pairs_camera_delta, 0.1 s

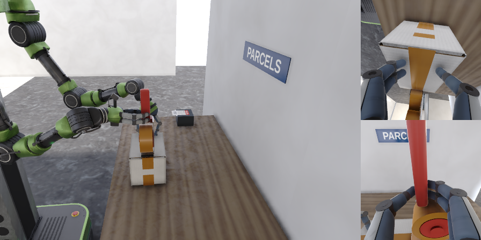R -135 -17 936, 99 3 12, 10 36 -93, 16, tips 0 -16 145, 12 17 146, -12 17 146. L -160 61 1195, -3 100 0, 99 3 16, 60, tips 0 39 146, 12 -38 147, -12 -38 147. Base. Camera 744, 3 -90 -43

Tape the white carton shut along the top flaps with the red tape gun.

R: position x=-1 y=+5 z=+3 rotation rx=+0.1 ry=-1.2 rz=+0.0 grip=-15 thumb thumb_x=+0 thumb_y=+23 thumb_z=-11 index index_x=+0 index_y=-22 index_z=-10 middle middle_x=+0 middle_y=-22 middle_z=-10 | L: position x=-5 y=+8 z=+5 rotation rx=+0.3 ry=-1.1 rz=+2.0 grip=-16 thumb thumb_x=+0 thumb_y=-8 thumb_z=-1 index index_x=+0 index_y=+0 index_z=+0 middle middle_x=+0 middle_y=+0 middle_z=+0 | base forward=+0 left=+0 turn_left=+0.0
